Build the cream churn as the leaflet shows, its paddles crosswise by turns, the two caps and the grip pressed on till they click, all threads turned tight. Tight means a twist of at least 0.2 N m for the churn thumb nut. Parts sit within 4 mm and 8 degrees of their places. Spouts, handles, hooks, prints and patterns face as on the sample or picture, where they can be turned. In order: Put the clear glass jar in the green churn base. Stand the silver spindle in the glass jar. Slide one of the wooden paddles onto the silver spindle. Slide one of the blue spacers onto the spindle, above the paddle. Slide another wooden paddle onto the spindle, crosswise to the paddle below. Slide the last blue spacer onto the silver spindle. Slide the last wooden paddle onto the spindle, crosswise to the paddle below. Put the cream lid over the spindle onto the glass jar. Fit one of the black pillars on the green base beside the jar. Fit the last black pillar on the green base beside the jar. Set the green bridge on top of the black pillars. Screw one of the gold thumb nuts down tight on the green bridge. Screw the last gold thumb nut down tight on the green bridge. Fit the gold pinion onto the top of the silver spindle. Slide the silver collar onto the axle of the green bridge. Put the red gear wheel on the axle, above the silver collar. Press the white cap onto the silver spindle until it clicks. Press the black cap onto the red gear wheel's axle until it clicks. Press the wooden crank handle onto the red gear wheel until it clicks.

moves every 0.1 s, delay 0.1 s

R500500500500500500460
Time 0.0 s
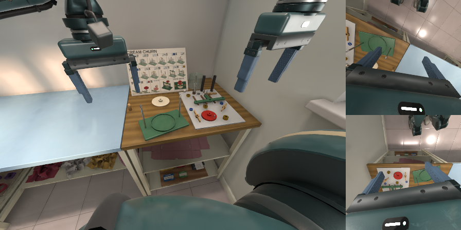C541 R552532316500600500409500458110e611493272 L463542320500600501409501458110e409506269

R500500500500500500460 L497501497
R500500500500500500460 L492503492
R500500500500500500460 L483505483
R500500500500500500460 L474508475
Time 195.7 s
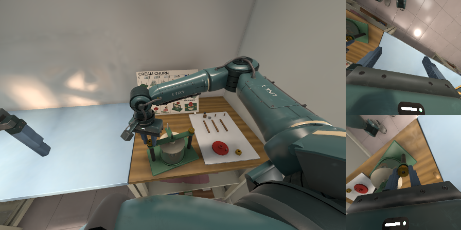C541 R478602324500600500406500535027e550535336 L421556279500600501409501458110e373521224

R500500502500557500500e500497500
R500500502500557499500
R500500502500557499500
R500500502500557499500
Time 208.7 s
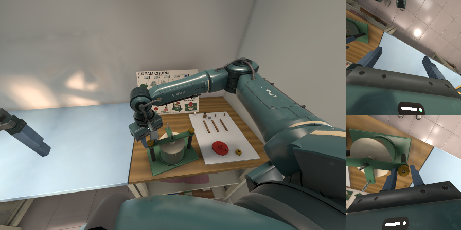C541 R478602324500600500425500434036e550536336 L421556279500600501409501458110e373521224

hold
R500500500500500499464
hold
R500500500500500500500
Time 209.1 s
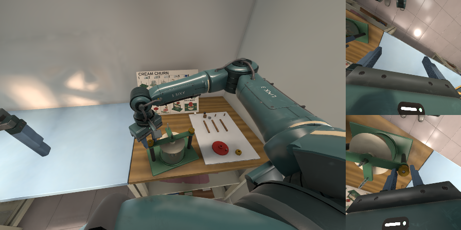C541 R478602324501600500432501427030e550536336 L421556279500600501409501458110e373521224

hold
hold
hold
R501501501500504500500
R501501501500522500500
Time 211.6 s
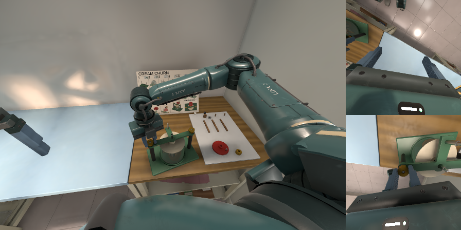C541 R478602324500600499592500539027e550532336 L421555279500600501409501458110e373521224

R500500502501555499500
R500500502501554499500
R501500502501554499500e499496500
R501500502500554499500
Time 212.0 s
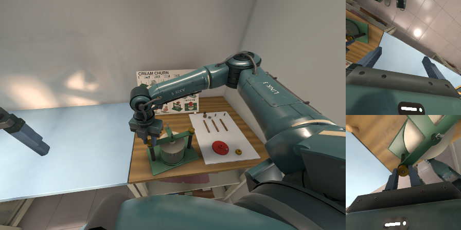C541 R478602324500600500596500472027e550531336 L421555279500600501409501458110e373521224

R501500502500551499500e497494499
R501500502500533499500
R501500502500513499500
hold
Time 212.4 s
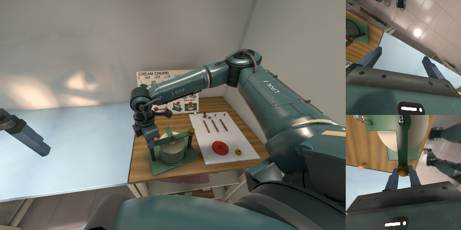C541 R478602324500600500553500415027e549530336 L421556279500600501409501458110e373521224

hold
R501500502500500499510
R501500502500500499509
hold
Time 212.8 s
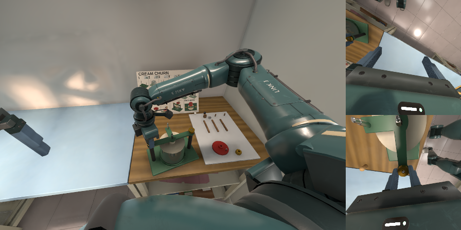C541 R478602324500600500548500413029e549530336 L421555279500600501409501458110e373521224

hold
R500500499500496500500
R500500499500478500500
R500500500500459500500
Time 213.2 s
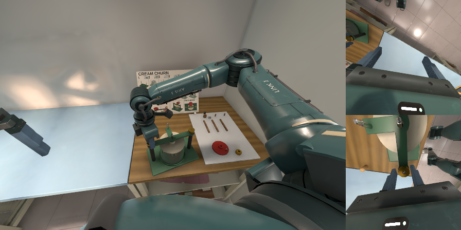C541 R478602324500600500549500413036e549530336 L421555279500600501409501458110e373521224

R500500500500448500500
R500500500500446500500
R500500500500446500500
R500500500500446500500
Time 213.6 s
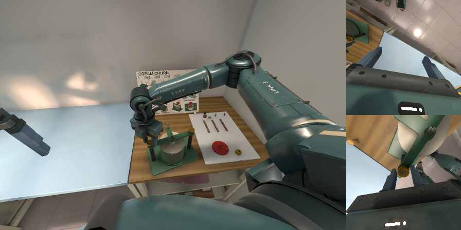C541 R478602324500600500589500453036e549531336 L421555279500600501409501458110e373521224

R500500500500446500500e499500500
R500500500500446500500
R500500500500446500500
R500501500500445500500
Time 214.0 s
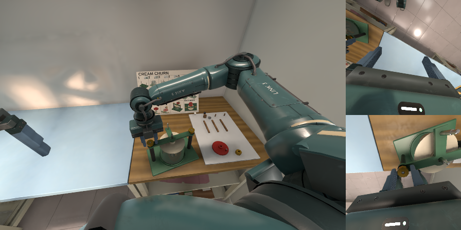C541 R478602324500600500596500528036e550532336 L421556279500600501409501458110e373521224

R500500500500446500500
R500500500500446500500
R500500500500446500500
R500500500500445500500
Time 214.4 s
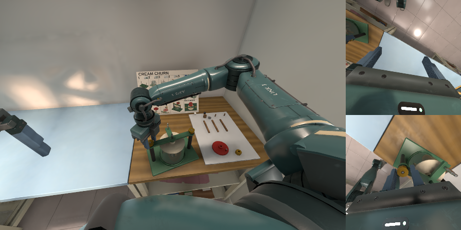C541 R478602324500600500540500591036e550534336 L421556279500600501409501458110e373521224

R500500500500445500500e500500500
R500500500500446499500
R500500500500446499500
R500500500499446500500
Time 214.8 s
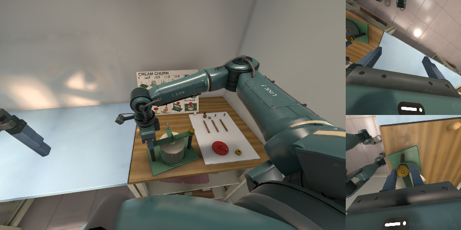C541 R478602324501600500465500594036e550534336 L421556279500600501409501458110e373521224

R500500500499446500500
R500500500499446500500
R499500500500446500500e500498500
R500500500500446500500
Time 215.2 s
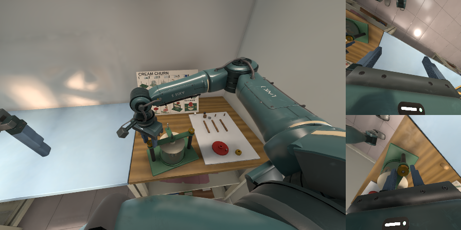C541 R478602324501600500414501551036e550535336 L421556279500600501409501458110e373521224

R500500500500446500500
R500500500500446500500
R500500500500445500500
R500500500500449500500
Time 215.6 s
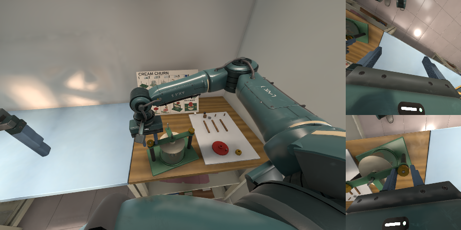C541 R478602324501600500403501476036e550535336 L421556279500600501409501458110e373521224

R500500500500468500500
R500500500500487500500
hold
hold
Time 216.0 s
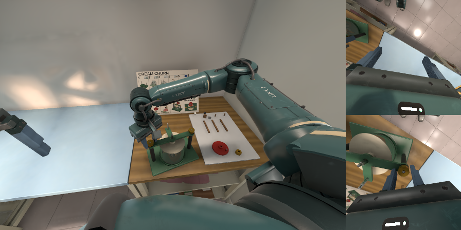C541 R478602324500600500432501427036e550536336 L421556279500600501409501458110e373521224

R500500500500500500464
hold
hold
hold
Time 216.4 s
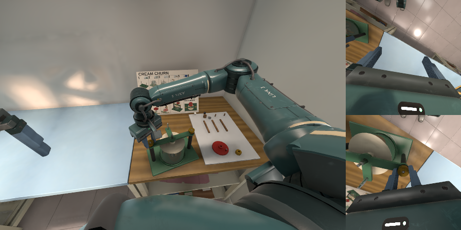C541 R478602324500600500432500426028e550536336 L421556279500600501409501458110e373521224

hold
hold
R501500501500504500500
R501500501500522500500
R501500501500542499500e500497500
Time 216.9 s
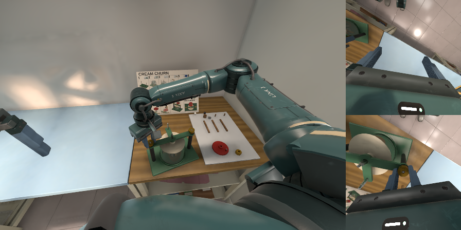C541 R478602324500600500429500430027e550536336 L421556279500600501409501458110e373521224

R501500501500552500500
R500500501500554500500
R500500501500555500500e500498500
R500500501500555500500
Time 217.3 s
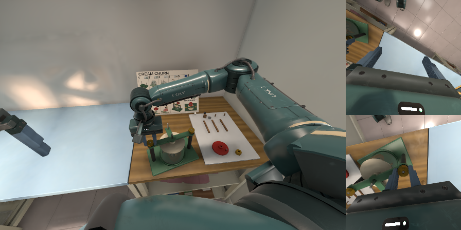C541 R478602324500600500400500494027e550536336 L421556279500600501409501458110e373521224

R500500501500555500500
R500500501500554500500e500498500
R500500501500554500500
R500500501500555500500
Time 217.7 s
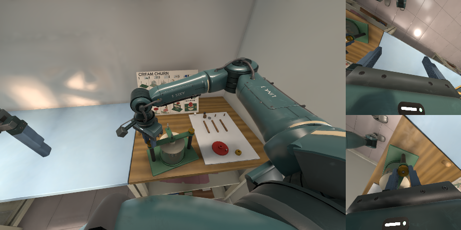C541 R478603324500600500424500565027e550536336 L421556279500600501409501458110e372522224

R500500501500556500500e497496499
R499500500500556500500
R498500501500556500500
R499500501500556500500
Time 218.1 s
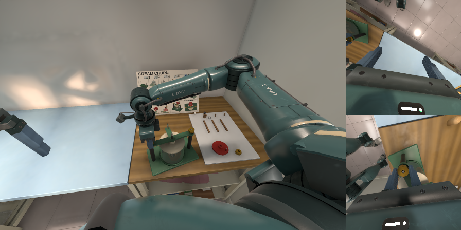C541 R478602324501600500481500598029e550533336 L421556279500600501409501458110e372521224

R499500501501556500500
R500500502500555500500e497496499
R500500501500555500500
R500500501501555499500
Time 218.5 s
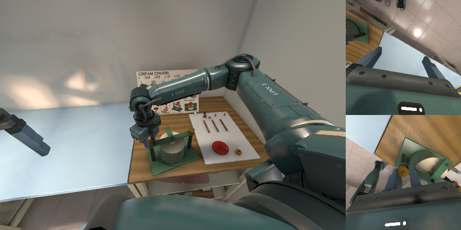C541 R478602324500600500555500584028e550533336 L421555279500600501409501458110e373521224

R500500501500556500500
R500500501500552500500
R501500500500533500500
R501500500500514499500
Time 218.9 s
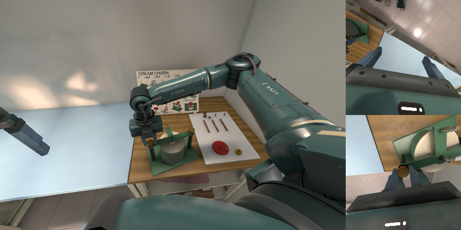C541 R478602324500600500599500517029e550532336 L421555279500600501409501458110e373521224

hold
hold
R500500500500502500510
R500500500500502500509
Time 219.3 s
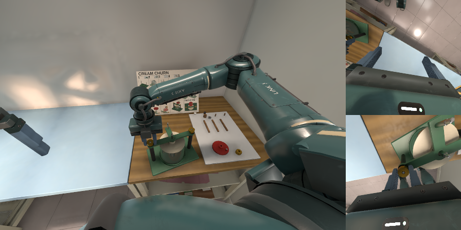C541 R478602324501600500599500512029e550532336 L421555279500600501409501458110e373521224

R500500500
hold
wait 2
R500492500500500500504
R502482500501500500500
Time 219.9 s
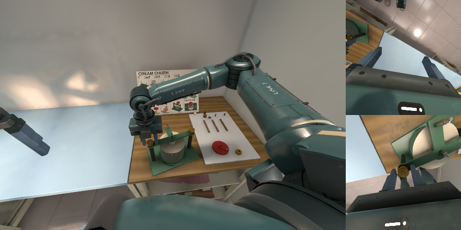C541 R478602324501600500599499510037e550532336 L421555279500600501409501458110e373521224

R510469501502503499500
R522465502503508498500e520477496
R539476505505515497500e532479494
R552493506506520495500
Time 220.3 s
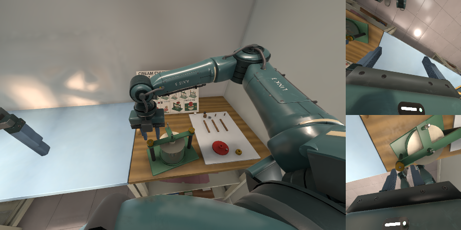C541 R480593324501600501600499507037e554526335 L421555279500600501409501458110e373521224

R558504507506522494500
R558507506507522495500
R559509506508522495500
R559509506507522494500
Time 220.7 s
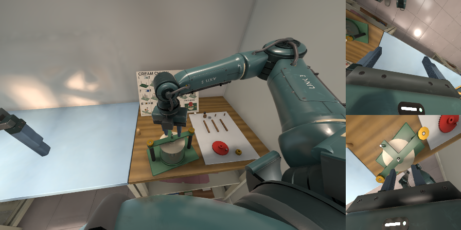C541 R504591327510599510597493475041e572524332 L421555279500600501409501458110e373521224

R559508506507522494500
R559508506507522494500e543508479
R559508506507522494500e542510476
R559508505507522494500e543512472
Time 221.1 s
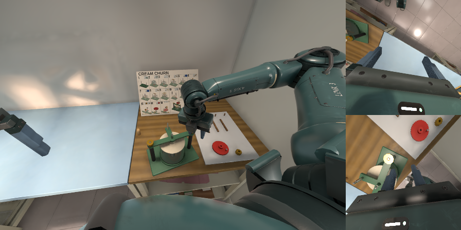C541 R529594329521597515583490445041e591527324 L421555279501600501409501458110e373521224

R559509505508522495500
R559509505508522495500
R558508505507522494500
R558508505507522494500
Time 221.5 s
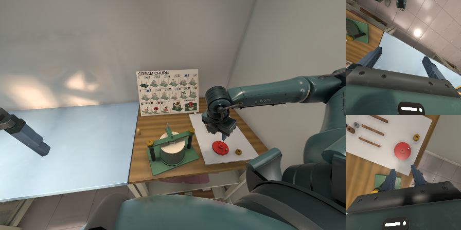C541 R550598331531594516564492424041e608534311 L421555279501600501409501458110e373521224

R558509505507522494500
R555512505507521495500
R545520504506517495500
R534528503504512496500
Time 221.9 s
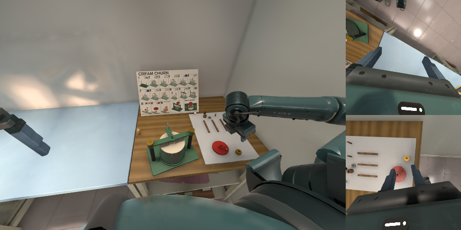C541 R577602333544589512533497406041e620542295 L421555279500600501409501458110e373521224

R520532502502507498500
R510534501501504499500
R503534501
R500533500
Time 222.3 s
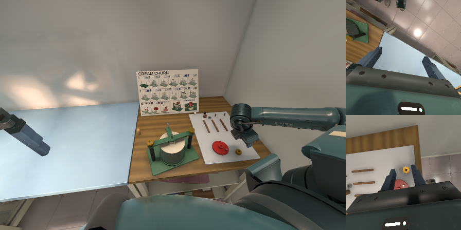C541 R587615333549587510520500402041e621543292 L421555279500600501409501458110e373521224

R499528500
R500522500
R500512500
R500505500
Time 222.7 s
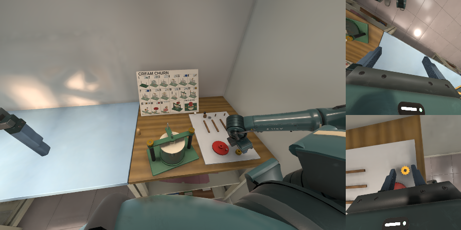C541 R587627334550586510520500402041e618543297 L421555279500600501409501458110e373521224

hold
hold
hold
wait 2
R500507499
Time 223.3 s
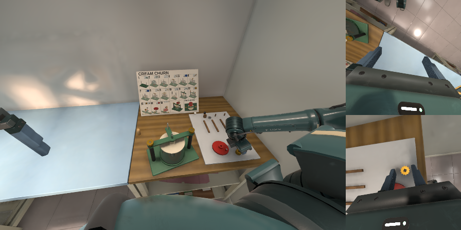C541 R587628334549586510520500402041e618543298 L421555279500600501409501458110e373521224

R500514498
R500517498
R500516499e496505505 Le500499500
R500510500
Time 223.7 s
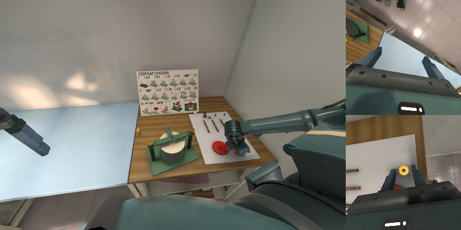C541 R587633333550586510520500402041e616543300 L421555279500600501409501458110e373521224

hold
R499500501501500501500
hold
hold
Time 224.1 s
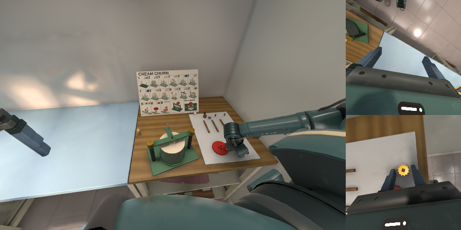C541 R587635333549587511520501402041e616545301 L421556279500600501409501458110e373521224

R500500500500500500460
hold
hold
hold
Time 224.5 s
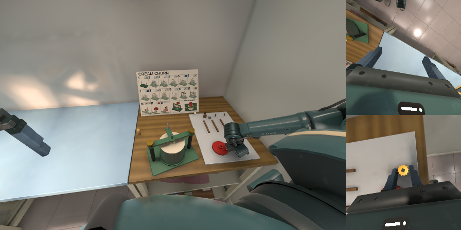C541 R587635333549587511520501402027e616545301 L421556279500600501409501458110e373521224

hold
hold
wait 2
R500492500
R499483500
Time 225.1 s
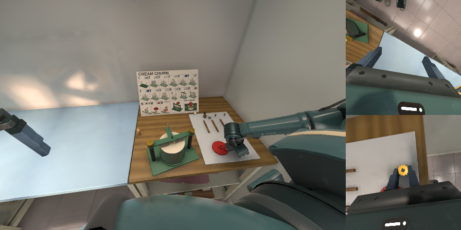C541 R587635333549587511520501402024e616545301 L421556279500600501409501458110e373521224

R494471500501499500500
R486463499501497500500
R473463498500495500500
R462469498499492499500
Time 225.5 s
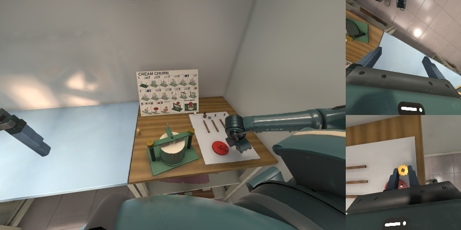C541 R583622333548587513523502403024e618544297 L421556279500600501409501458110e373521224

R454474498500490499500
R451476498500490500500
R451478497500490500500e468495538
R451479497500490500500
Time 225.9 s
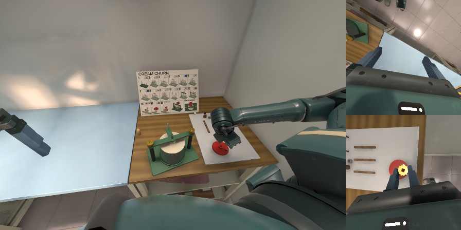C541 R564612332547586519536501407024e611543308 L421556279500600501409501458110e373521224

R451478498500489500500
R450478498499489500500
R451478497499490500500
R451478497500490500500e453486527
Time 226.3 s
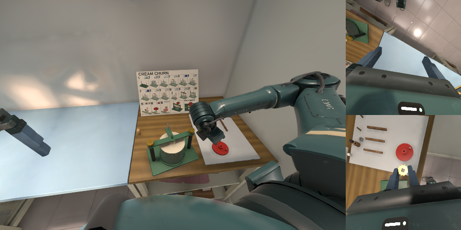C541 R544602331544586525550500413024e595541323 L421556279500600501409501458110e373521224

R451478497500490500500e451475523
R451479498500490500500e447464517
R451479497500489500500e446457510
R451478497500489500500e448455503
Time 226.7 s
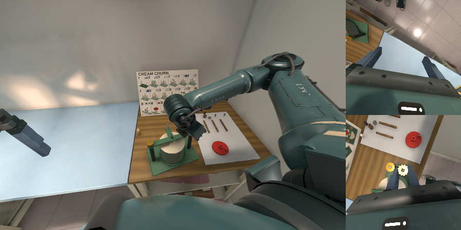C541 R523593330540586532562500422024e574531332 L421556279500600501409501458110e373521224

R451477497500490500500e451465499
R452480498500490500500e455474496
R457493498500491500500e459482495
R465506498500492500500e465493497
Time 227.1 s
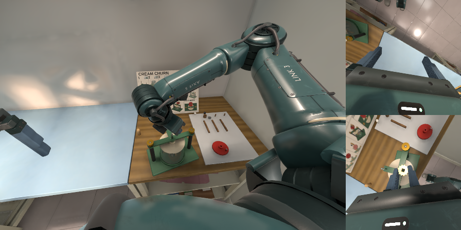C541 R503585329535586537573500432024e553516332 L421556279500600501409501458110e373521224

R479514499e477504500
R491516500500498501500
R499512500
hold
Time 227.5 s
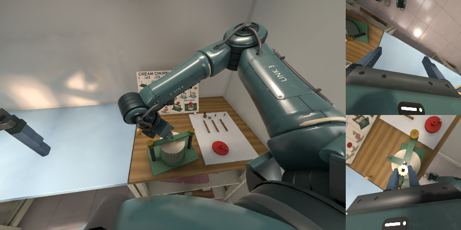C541 R496589328533586539577500436024e543516332 L421556279500600501409501458110e373521224

hold
hold
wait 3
R507503506
R513505512
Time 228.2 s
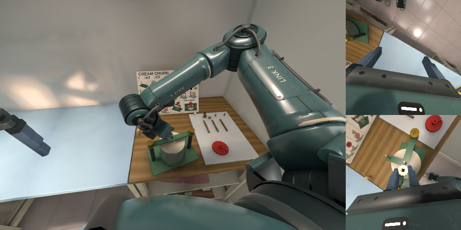C541 R496591328532586539577500436024e543517332 L421556279500600501409501458110e373521224

R513506512
R509504507
R504506503
R501510501
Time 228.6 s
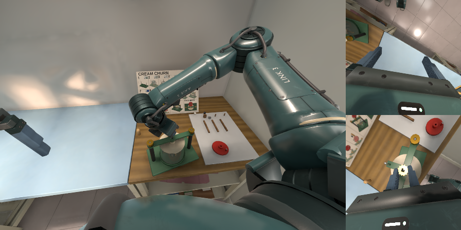C541 R500593332532586539577500436024e548518333 L421556279500600501409501458110e372521224

R500514500
R500515500
R500514500
R500512499
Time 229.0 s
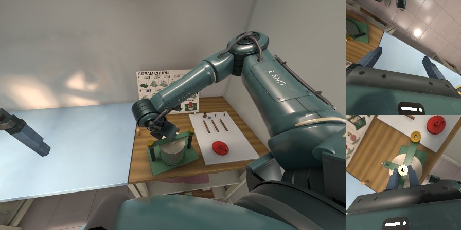C541 R500598333532586539577500436024e547521334 L421556279500600501409501458110e373521224

R500507500
R500503500
hold
hold
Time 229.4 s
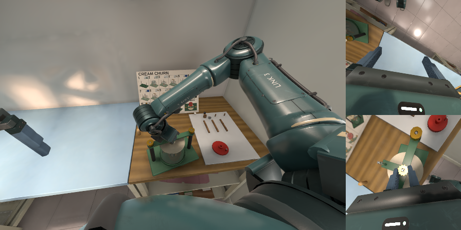C541 R501601333532586539577500436024e546523334 L421556279500600501409501458110e373521224

R500501500499500500510
R500501500499500500509
R500500500500500500500
hold
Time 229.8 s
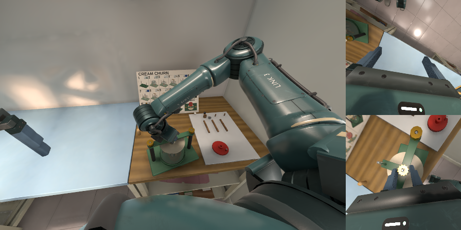C541 R500601333532586539577500436033e547523334 L421556279500600501409501458110e373521224

hold
hold
R500492500500500500504
R501482502500499500500
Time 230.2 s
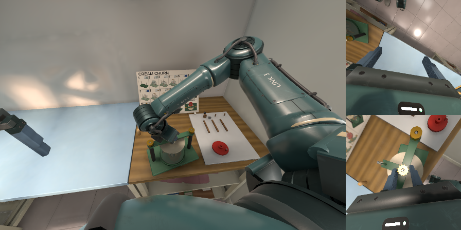C541 R501601333532586539577500436033e546523334 L421556279500600501409501458110e373521224

R506472508499495500500
R514469516498491500500e533481494
R524483526496484499500e547490494
R532502534495479499500e556503493
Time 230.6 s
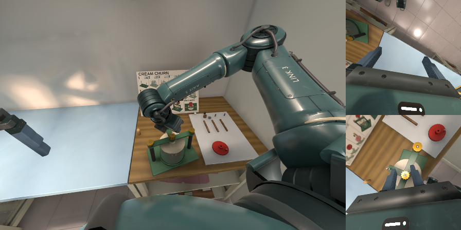C541 R503591336529587540581499441037e554517333 L421556279500600501409501458110e373521224

R535515539494476499500e560512491
R535518539495475500500e558514486
R535519538495475499500e553517484
R534518537495476499500e550523482
